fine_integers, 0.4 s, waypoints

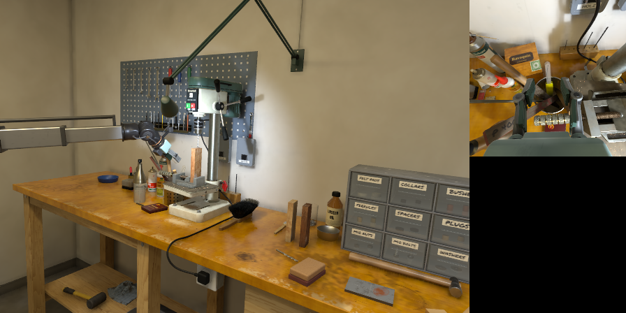R 1027 -199 1136, 75 23 -62, 27 -96 -2, 48. Base. Camera 262 -1541 1372, 65 75 -14, 76 -65 5
102722,-19945,113574,-26847,-3556,-12933,4763,0,0,0

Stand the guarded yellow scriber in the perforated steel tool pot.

96757,-21743,119992,-26841,-3561,-12929,6137,7,-5,0
